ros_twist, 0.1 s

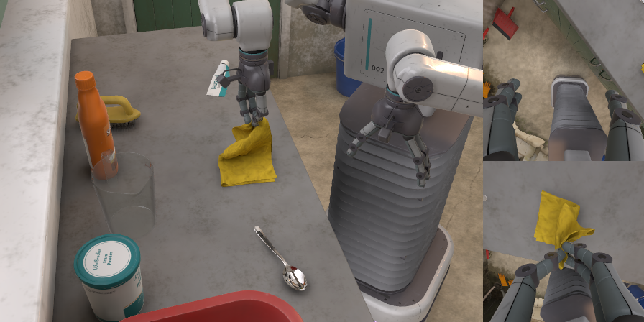R 494 -215 122, 1 2 -100, -47 -88 -3, 0, tips 0 -6 147, 12 6 147, -12 8 148. L 500 99 142, 0 0 -100, 0 -100 0, 126, tips 0 75 146, 12 -74 147, -12 -74 147. Camera 1332 312 843, -63 -42 -65, -55 83 -1

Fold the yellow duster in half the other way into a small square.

right_twist: {linear: {x: 0.030, y: 0.025, z: -0.016}, angular: {x: 0.02, y: -0.03, z: 0.74}}
right_gripper: {position: 0.000}
right_thumb: {thumb_x: 0.000, thumb_y: 0.000, thumb_z: 0.000}
right_index: {index_x: 0.000, index_y: 0.000, index_z: 0.000}
right_middle: {middle_x: 0.000, middle_y: 0.000, middle_z: 0.000}
left_twist: {linear: {x: 0.000, y: 0.000, z: 0.000}, angular: {x: 0.00, y: 0.00, z: 0.00}}
left_gripper: {position: 0.126}
left_thumb: {thumb_x: 0.000, thumb_y: 0.000, thumb_z: 0.000}
left_index: {index_x: 0.000, index_y: 0.000, index_z: 0.000}
left_middle: {middle_x: 0.000, middle_y: 0.000, middle_z: 0.000}
